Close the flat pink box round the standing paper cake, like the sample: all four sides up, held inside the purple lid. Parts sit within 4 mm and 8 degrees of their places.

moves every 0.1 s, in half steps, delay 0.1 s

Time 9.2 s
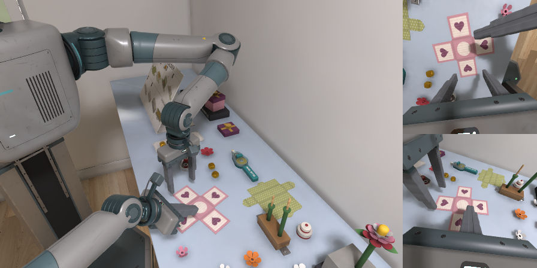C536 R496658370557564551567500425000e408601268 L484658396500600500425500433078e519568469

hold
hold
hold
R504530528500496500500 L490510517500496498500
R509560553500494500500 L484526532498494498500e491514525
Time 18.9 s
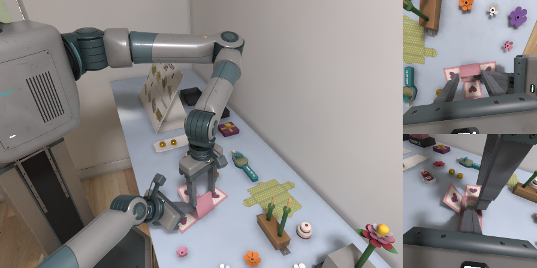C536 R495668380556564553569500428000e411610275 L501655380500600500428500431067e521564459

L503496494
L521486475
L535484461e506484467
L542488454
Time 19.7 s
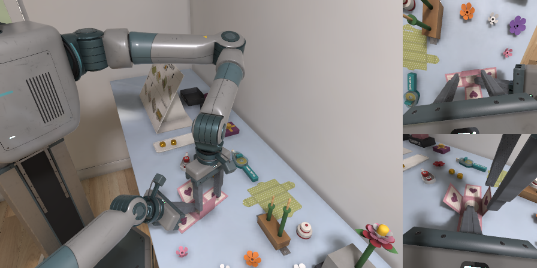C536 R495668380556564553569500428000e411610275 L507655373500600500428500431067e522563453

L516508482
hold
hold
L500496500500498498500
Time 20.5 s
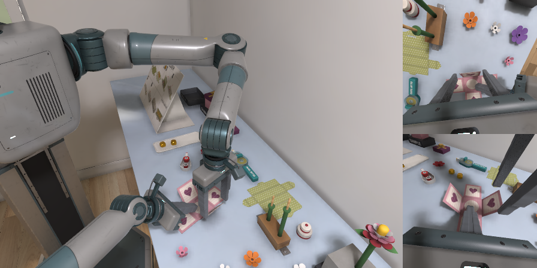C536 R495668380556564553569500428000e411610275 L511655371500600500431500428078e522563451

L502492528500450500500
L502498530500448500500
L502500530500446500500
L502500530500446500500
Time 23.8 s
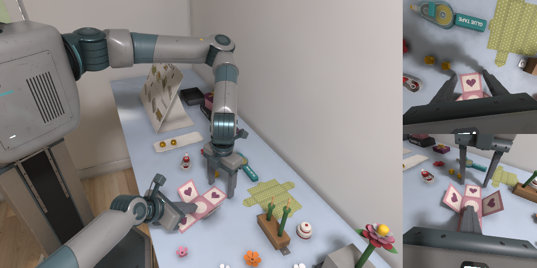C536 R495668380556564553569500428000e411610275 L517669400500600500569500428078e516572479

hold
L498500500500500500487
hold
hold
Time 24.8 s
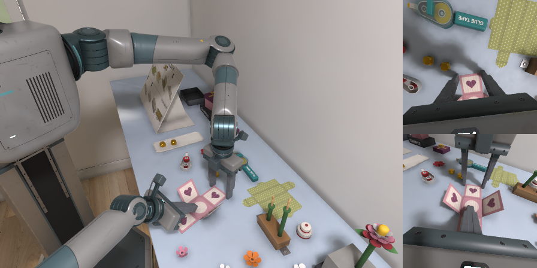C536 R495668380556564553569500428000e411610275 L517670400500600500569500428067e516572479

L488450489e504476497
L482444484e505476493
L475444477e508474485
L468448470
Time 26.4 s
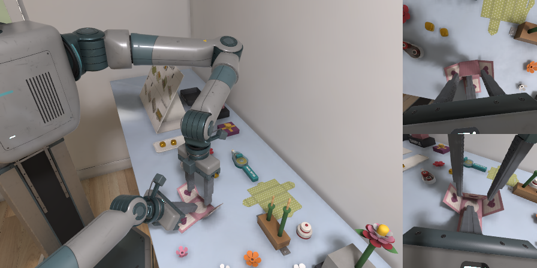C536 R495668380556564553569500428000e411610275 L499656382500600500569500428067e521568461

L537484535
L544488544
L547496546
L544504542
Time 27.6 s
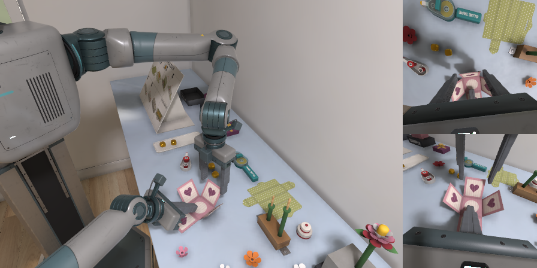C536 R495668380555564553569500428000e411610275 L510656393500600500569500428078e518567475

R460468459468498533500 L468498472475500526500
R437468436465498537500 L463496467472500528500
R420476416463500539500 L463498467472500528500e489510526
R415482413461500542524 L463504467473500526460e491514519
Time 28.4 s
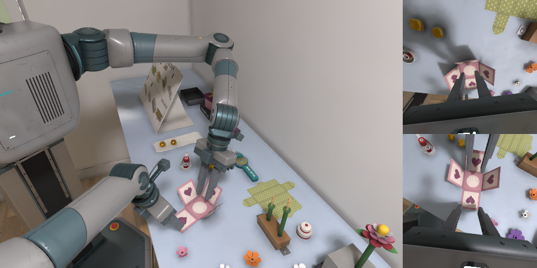C536 R480663364525594524569500428051e424580273 L502660385477595477569500428014e515571482

R503510506461500540500 L489562491498500500500
R505508509463500537500 L489548493
R503504508474500528500 L494528497
L496514499
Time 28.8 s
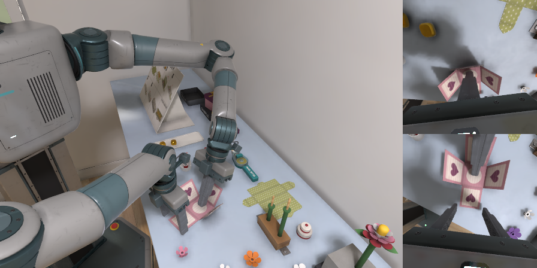C536 R481665364505600504569500428078e437573288 L500669383476594476569500428000e515577480

hold
hold
hold
hold
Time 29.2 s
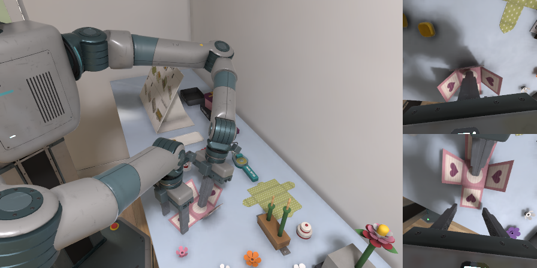C536 R481665364500600500569500428078e441572294 L500669383476594476569499428000e515577479

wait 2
R500512502500498500500
R500526502
R500532502
R500530500
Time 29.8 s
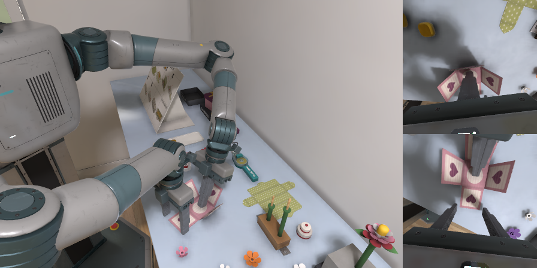C536 R481668365500600500570500428078e441574295 L500669383476594476569499428000e515577479

hold
R498510500
hold
R498502498500500498488
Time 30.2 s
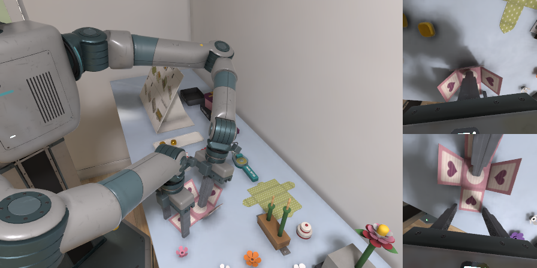C536 R481671365500600500570500428078e441575296 L500669383476594476569499428000e515577479

hold
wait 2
R498500498500500500500
R498496498
R498488498
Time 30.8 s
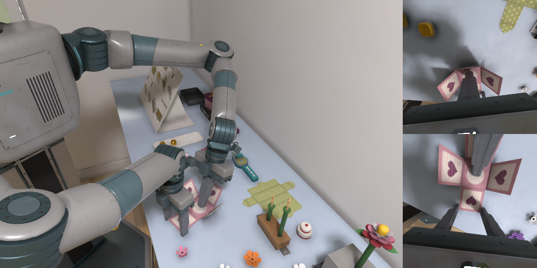C536 R481671365500600500570500428067e441575295 L500669383476594476569499428000e515577479

R500474500
R503460504502500498500
R509450509511500488500
R514444514523500477500
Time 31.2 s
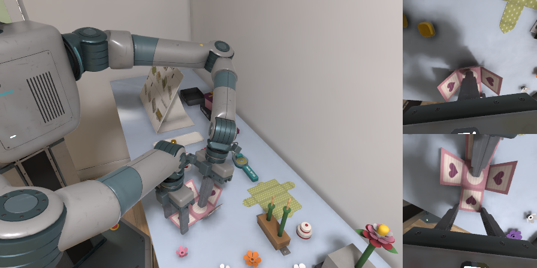C536 R481666365501600501570500428067e441572294 L500669383476594476569499428000e515577479

R521442521532500467500
R528444528535500463500
R535450536537498463500
R540456541537498463500
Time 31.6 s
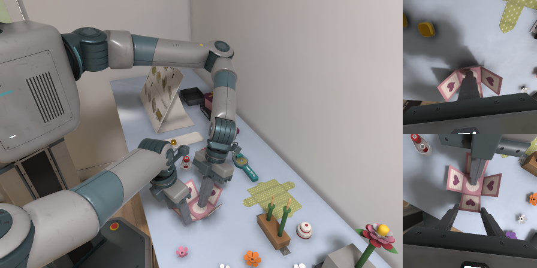C536 R485659369517597516569500428067e436572286 L500669383476594476569499428000e515577479

R544468544537498461500
R547476546537500461500
R547488548537500461500
R547498548539500460500
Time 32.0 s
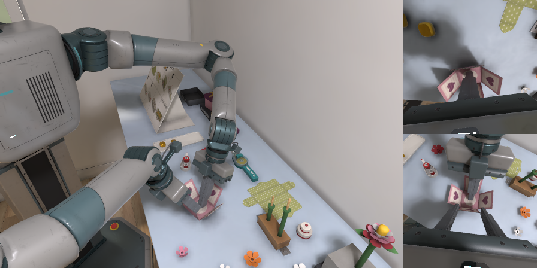C536 R492654375535587534570499428067e430578279 L500669383476594476569499428000e515577479

R542508545539500462500
R538512539537500463500
R524512527528500472500
R510506513
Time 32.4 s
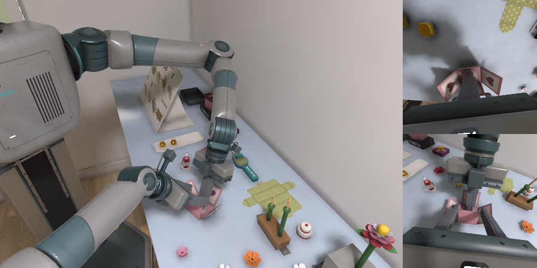C536 R499655383553568551570500428067e420597276 L500669383476594476569499428000e515577479

R491496495
R475488479
R461486465
R452490456
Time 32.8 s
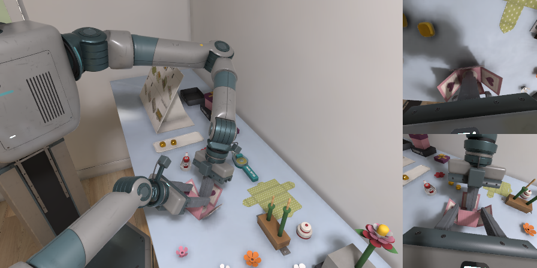C536 R498654381555564553570500428067e417600275 L500669383476594476569499428000e515577479

R449498454
R452506456
R459510463
R468512470500500500511 L496504501
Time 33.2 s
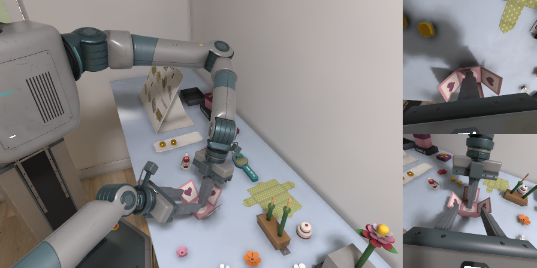C536 R491653375555564553570500428067e410599268 L500669383476594476569499428000e515577479

L498492502
R488506487502500500525 L499470504
R486506488505500495500 L499430504
R479508483511500488524 L503390504500502500510
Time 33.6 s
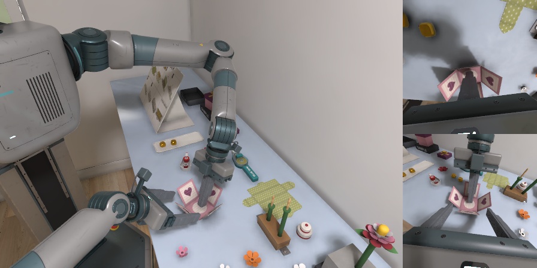C536 R488655372555564554570500428104e406600265 L501668384476594476569500428000e515577480

R473510477514500484500 L515374510502506498506e501442520
R470510476516500482500 L535380519501514496503e500438516
R477508481512500486500 L565398535503524492500
R486506490 L593418548503534490506
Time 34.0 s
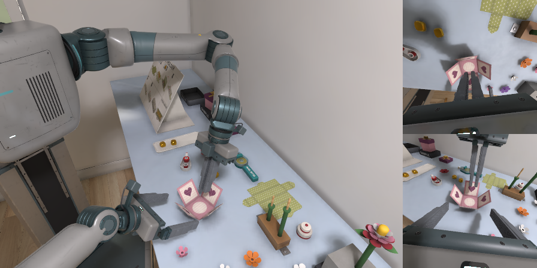C536 R485656368560556558570500428128e396606262 L504650385477595477566499425009e515569483

L613430557504540487500
L621440558504542485506
L626448547504544483500
L628456533504544483506
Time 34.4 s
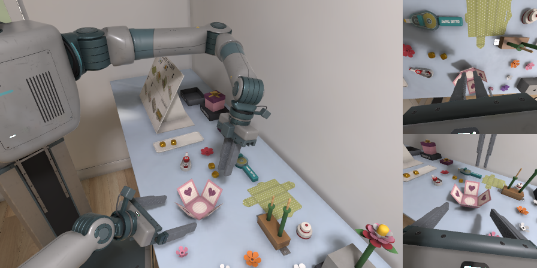C536 R484657368561553559570500428128e392608261 L521639394479596483550496413021e514563486

L631466512506544483500
L634476492506544483506e528484426
L635488469506544483500e531486405
L633500454505544481506
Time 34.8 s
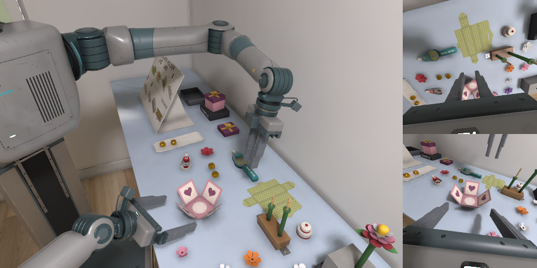C536 R484657368561553559570499428128e392608261 L542634396483598490528495404033e516560481

L622512435504544481500
L611522422504544481506
L594536406504544481500
L580544392503544479507
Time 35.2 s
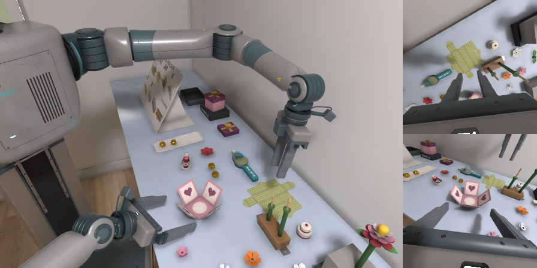C536 R484657368561553559570499428128e392609261 L561636387490599494504495400045e521560464

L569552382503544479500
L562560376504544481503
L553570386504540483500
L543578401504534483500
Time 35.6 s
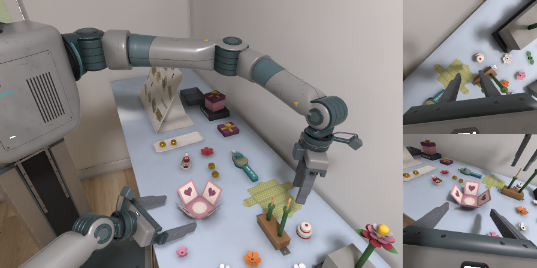C536 R484657368561553559570499428128e392609261 L572644369497600498480497402055e523564442

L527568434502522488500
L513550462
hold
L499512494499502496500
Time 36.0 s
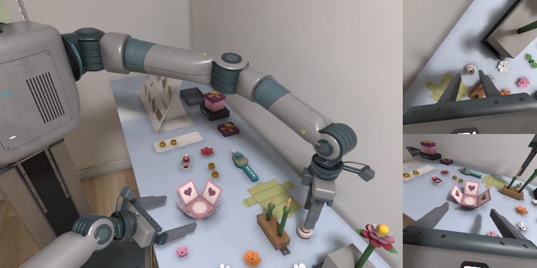C536 R484657367561553559570500428128e392609261 L577654359502600499469500405055e520570424

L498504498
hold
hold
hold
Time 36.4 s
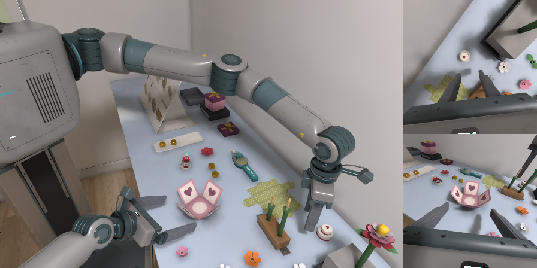C536 R484657368561553559570500428128e392609261 L577655359503600499468500405055e520571423

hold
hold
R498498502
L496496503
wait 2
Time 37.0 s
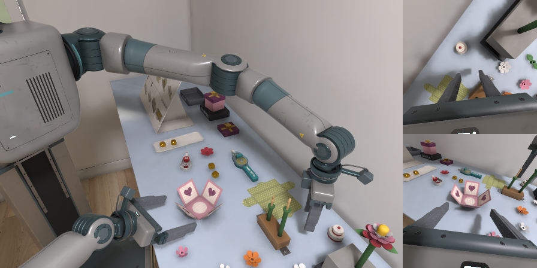C536 R484657368561553559570500428128e392609261 L577655359503600499468500405055e520571423

hold
L526496496496504488500
L557494492491508477500
L583490491487512467500
L595488489485514464500
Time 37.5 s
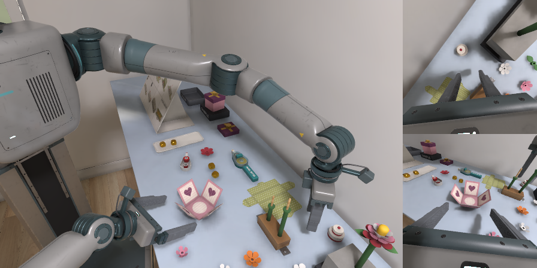C536 R484657368561553559570500428128e392609261 L580655358507600497467500406055e520571423

L597488489485514462500
L593490487485514464500
L567496491488510471500
L538502495
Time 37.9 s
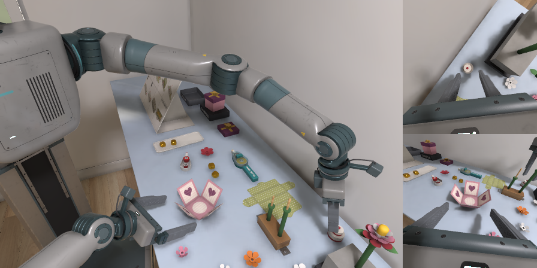C536 R484657368561553559570500428128e392609261 L595654356525596489460500408055e520572425

hold
hold
L498498500
hold
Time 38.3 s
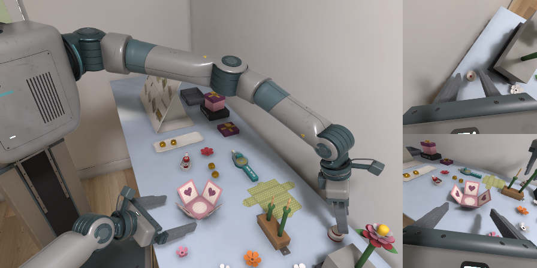C536 R484657368561553559570500428128e392609261 L601654356532594485457500409055e520573426

hold
L498528498
L497554496
L497564496
R500500500 L498550498
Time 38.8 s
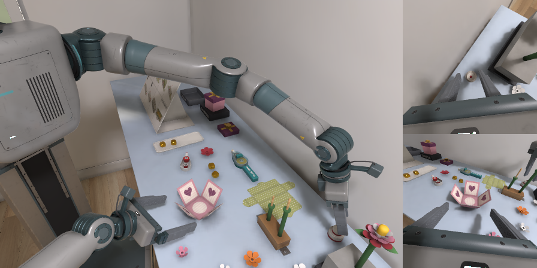C536 R484657368561553559570499428128e392609261 L601658356532594485457500409055e520575424

L498526500
hold
hold
L496498503500502498470
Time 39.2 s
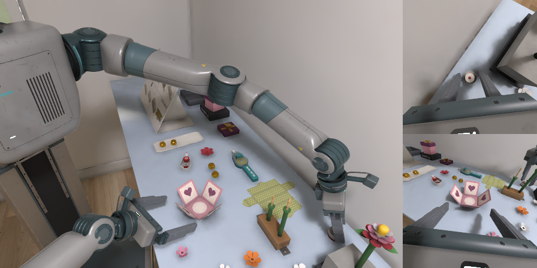C536 R484657368561553559570500428128e392609261 L601664355532594485458500409055e518579422

hold
hold
L496496501500500500500
L496490501
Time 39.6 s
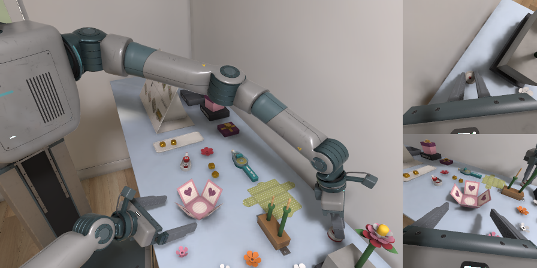C536 R484657368561553559570500428128e392609261 L601665355533593485457500410027e519579423

L496462501
L496426501
L493392505500498500500
L481376511500494500500
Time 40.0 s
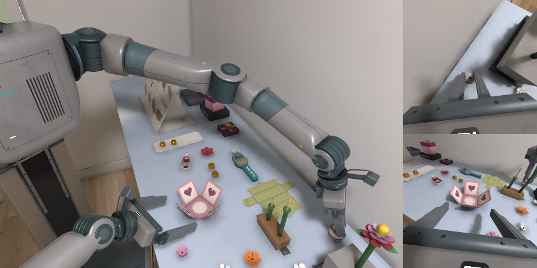C536 R484657368561553559570500428128e392609261 L601659355532593485457500410027e520574425

L460380530500486500500
L436396547500478500500e516424589
L414414566500470500500
L397428577500464502500
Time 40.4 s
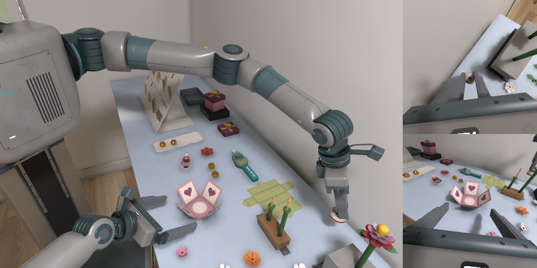C536 R484657368561553559570500428128e392609261 L597643358534593486462500407027e522565434

L386438580500460502500
L378448579500460502500
L371458574500458502500
L366468567500458502500
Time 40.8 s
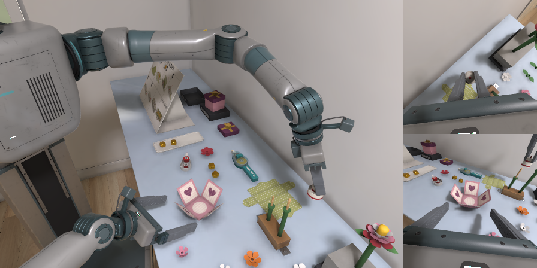C536 R484657368561553559570500428128e392609261 L581633370536593493481500402027e522556452

L360476557500458502500
L356486552500458502500
L351494545500458502500
L350502541500458502500e499496504
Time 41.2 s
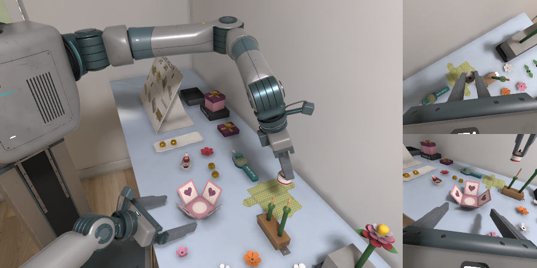C536 R484657368561553559570500428128e392609261 L558628380536593501506499400027e521553463

L349510533502458502500
L350518525502458502500
L351530514502458502500
L351540506500458502500
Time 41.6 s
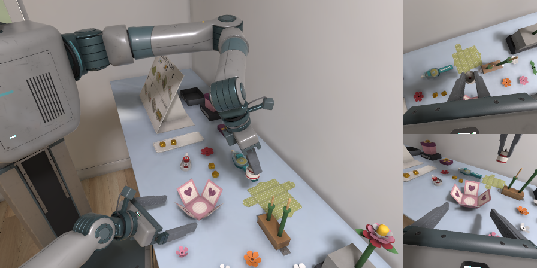C536 R484657368561553559570500428128e392609261 L535630385535593509527499404027e521553461

L352548498500458502500
L356556491500460502500
L363562488502462502500e504550398
L375566489500464502500
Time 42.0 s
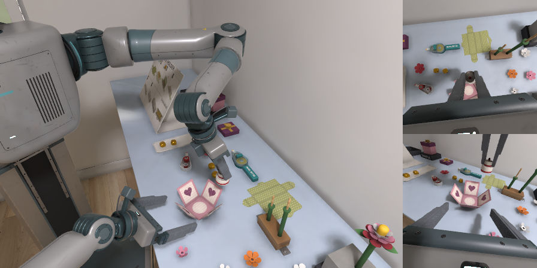C536 R484657368561553559570500428128e392609261 L513637385532593516548499412027e523560449

L410556492500474502500
L447542495
L478524499
hold
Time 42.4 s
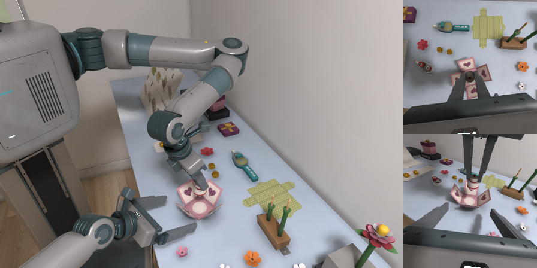C536 R484657368561553559570500428128e392609261 L500646383529593521559500419027e522566440

hold
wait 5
L500498500
hold
hold
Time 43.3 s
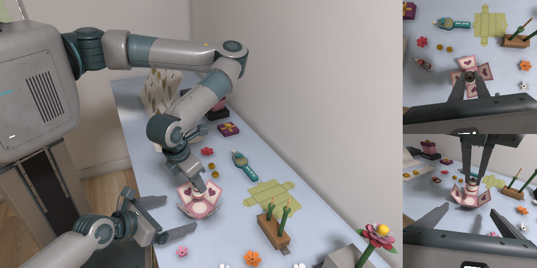C536 R484657368561553559570500428128e392609261 L500647383528594521559500419027e522566440

hold
L502526500
L504554501502498498500
L504580501
L500586502
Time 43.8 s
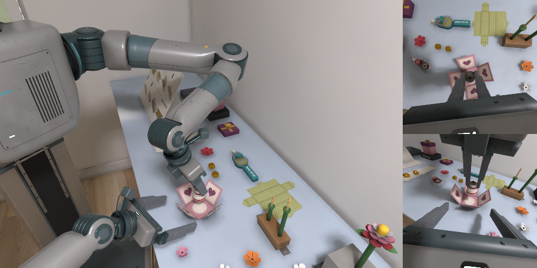C536 R484657368561553559570500428128e392609261 L500653383529593522560500420027e522570440

L498572502
L496552501
L498530502
L498516500
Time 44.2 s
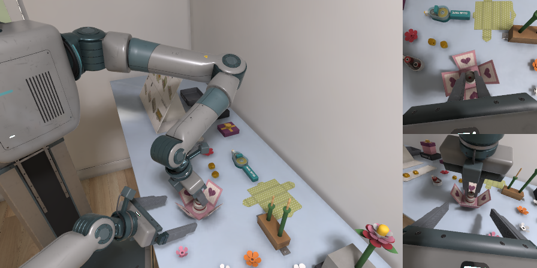C536 R484657368561553559570500428128e392609261 L500663383529593522560500420027e521576439

hold
L498502500498500500517
hold
hold
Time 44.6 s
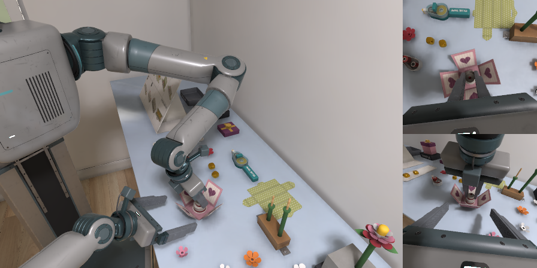C536 R484657368561553559570500428128e392609261 L501664383529593522560500420041e521577439

hold
L498496500
L498484500
L498466500
L501432504e507456505
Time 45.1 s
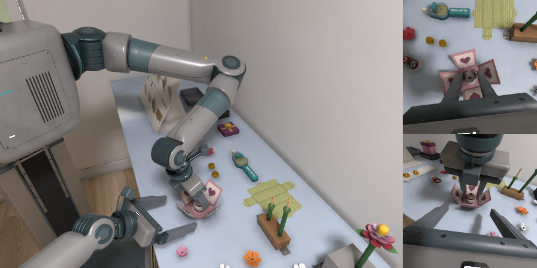C536 R484657368561553559570500428128e392609261 L501664383529593521560500420044e521577439

L506408513500502502506e509438521
L525412539499504504500e506438562
L545436566497504506505e503446609
L565466594495506509500
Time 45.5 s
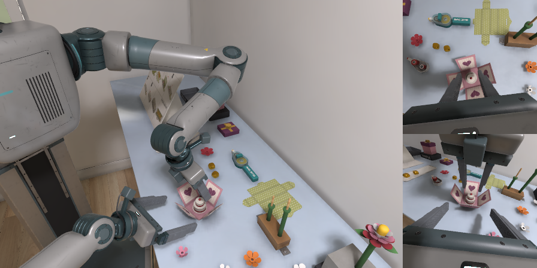C536 R484657368561553559570500428128e392609261 L503651386528594521559500419055e522567447

R498498502 L576486611495506509505
L577494621493508511500
L573498623493508511506
L568498628493508511500
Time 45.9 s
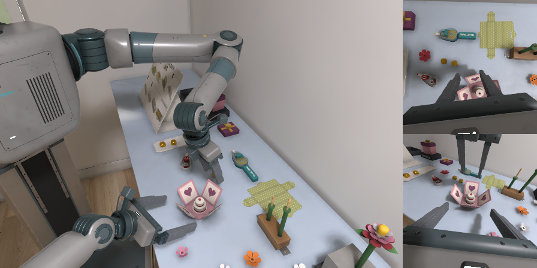C536 R484657368561553559570500428128e392609261 L514649402524596517556501417066e518564474

L562498631493508511505e435486658
L555498634493508511500e426484653
L547498639493506511505
L541500640493506509500
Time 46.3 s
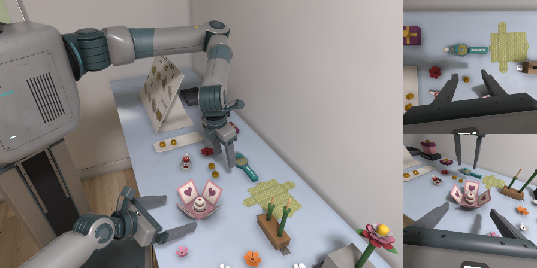C536 R484657368561553559570500428128e392609261 L523649420519597513553501415071e510562494

L538500642495508509506
L534498643495508509500
L528498644495508511505
L522498644493508511500
